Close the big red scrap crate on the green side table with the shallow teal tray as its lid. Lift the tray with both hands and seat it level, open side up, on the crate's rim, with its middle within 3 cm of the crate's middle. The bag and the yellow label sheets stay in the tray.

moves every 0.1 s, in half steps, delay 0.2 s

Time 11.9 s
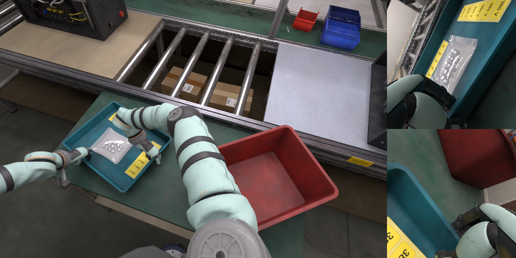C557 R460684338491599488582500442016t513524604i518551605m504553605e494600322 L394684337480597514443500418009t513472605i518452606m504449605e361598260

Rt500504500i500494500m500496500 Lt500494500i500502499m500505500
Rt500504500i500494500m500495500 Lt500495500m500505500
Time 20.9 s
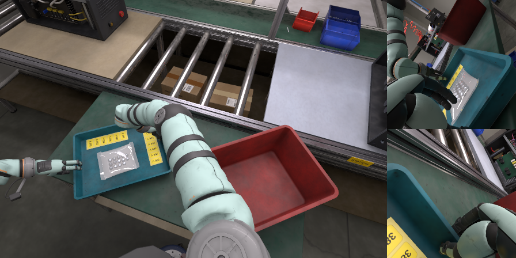C557 R466684363504599486595500530000t512534604i517543605m503544605e487597321 L391678324525593528408532477036t513484604i518436605m503435605e357592258

L501520498
L501512498
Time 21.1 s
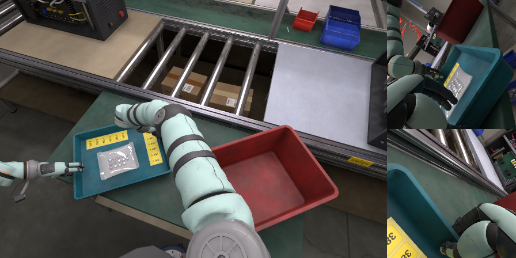C557 R466684363504599486595500530000t512534604i517543605m503544605e487597321 L391681324525593527408532477035t513483604i518436605m503436605e359596258

L501506498
hold
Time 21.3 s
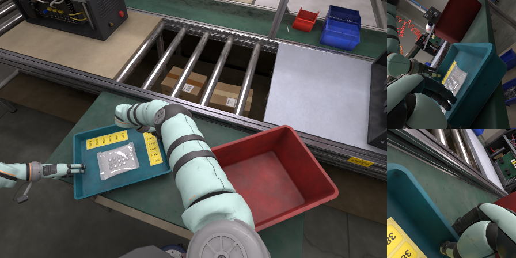C557 R466684363504599486595500530000t512534604i517543605m503544605e487597321 L391683324525593528408532477036t513485604i518436605m503436605e359597259

L501496498
hold
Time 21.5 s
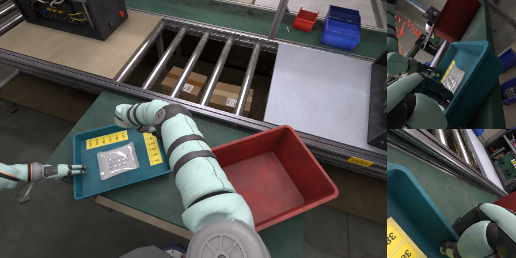C557 R466684363504599486595500530000t512534604i517543605m503544605e487597321 L391684324525593528408532477036t513485604i518436605m503436605e360598259

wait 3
Lt500495500i500505500m500505500
hold
Li500505500m500505500
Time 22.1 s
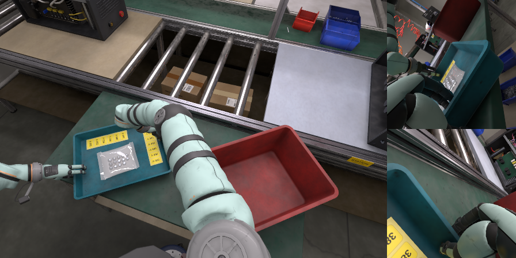C557 R466684363504599486595500530000t512534604i517543605m503544605e487597321 L391684324525593528408531477036t513485604i518436605m503436605e360598258

Lt500496500i500505500m500505500
Lt500496500i500505500m500505500
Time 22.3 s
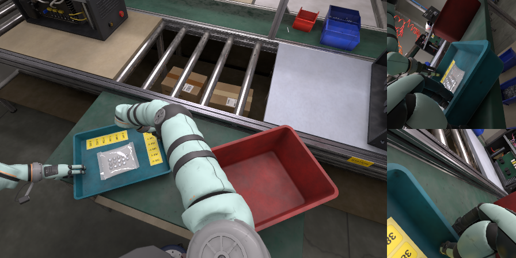C557 R466684363504599486595500530000t512534604i517543605m503544605e487597321 L391684324525593528408531477028t513481605i518440605m503440605e360598258

Lt500496500i500505500m500505500
Lt500496500i500505500m500505500
